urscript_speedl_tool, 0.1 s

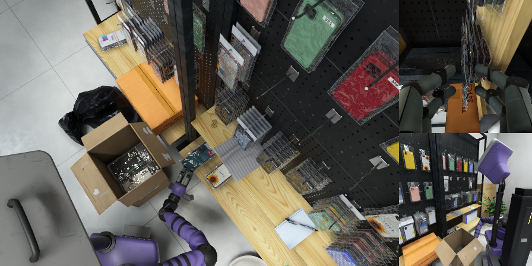R -50 1562 289, 44 2 90, -1 100 -2, 27, tips 18 -21 147, 18 21 147, -18 22 147, -18 -23 147. Camera 1801, 0 95 30, 100 0 0

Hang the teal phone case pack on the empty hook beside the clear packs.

speedl(in_tool([-0.003, 0.000, 0.007, 0.00, 0.00, 0.00]), a=5)
rq_move(213)
set_thumb([0.000, 0.016, -0.005])
set_index([0.000, -0.018, -0.010])
set_middle([0.000, -0.026, -0.010])
set_ring([0.000, 0.018, -0.010])
